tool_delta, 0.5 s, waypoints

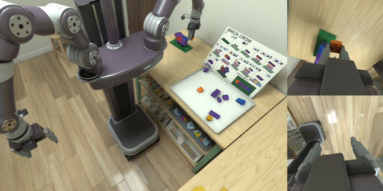R -418 630 221, 0 100 0, -83 0 -55, 94. L 349 719 1097, 0 100 -1, -62 -1 -78, 31. Base. Camera 866, -1 80 60, 100 2 0

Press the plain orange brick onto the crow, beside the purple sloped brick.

R500500500 L380447505500500518469
